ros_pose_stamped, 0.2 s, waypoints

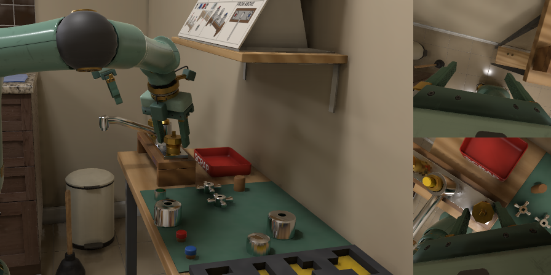R 552 -148 97, 24 24 -94, 71 -70 0, 56. L 473 308 120, 34 0 -94, 0 -100 0, 110. Base. Camera 298 -1183 385, 30 92 -25, 95 -30 4
right_pose: {position: {x: 0.5525, y: -0.1477, z: 0.0975}, orientation: {x: -0.908, y: -0.382, z: -0.158, w: 0.067}}
right_gripper: {position: 0.0561}
left_pose: {position: {x: 0.4731, y: 0.3084, z: 0.1196}, orientation: {x: 0.985, y: -0.002, z: 0.174, w: 0.002}}
left_gripper: {position: 0.1100}
base: {forward: 0.0000, left: 0.0000, turn_left: 0.000}

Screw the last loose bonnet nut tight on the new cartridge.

right_pose: {position: {x: 0.5526, y: -0.1475, z: 0.0977}, orientation: {x: -0.833, y: -0.524, z: -0.149, w: 0.094}}
right_gripper: {position: 0.0161}
left_pose: {position: {x: 0.4733, y: 0.3084, z: 0.1196}, orientation: {x: 0.985, y: -0.002, z: 0.174, w: 0.001}}
